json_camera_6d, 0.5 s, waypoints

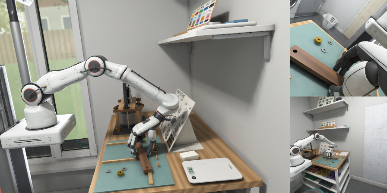R -16 288 1107, -6 98 19, -98 -2 -19, 38, tips 21 37 177, 34 98 179, 9 95 178, -14 57 94, -30 55 85. Base. Camera 554, -8 -97 -21
{"arm": {"position": [-0.016, 0.288, 1.107], "rotation": [0.185, 0.200, -0.962, -0.981, -0.024, -0.194], "gripper": 0.038, "thumb": [0.021, 0.037, 0.177], "index": [0.034, 0.098, 0.179], "middle": [0.009, 0.095, 0.178], "ring": [-0.014, 0.057, 0.094], "little": [-0.030, 0.055, 0.085]}, "base": [0.000, 0.000, 0.000]}

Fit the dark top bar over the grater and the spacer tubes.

{"arm": {"position": [-0.015, 0.290, 1.107], "rotation": [0.189, 0.198, -0.962, -0.981, -0.016, -0.196], "gripper": 0.023, "thumb": [0.021, 0.036, 0.177], "index": [0.033, 0.086, 0.178], "middle": [0.009, 0.095, 0.178], "ring": [-0.014, 0.057, 0.094], "little": [-0.030, 0.055, 0.085]}, "base": [0.000, 0.000, 0.000]}
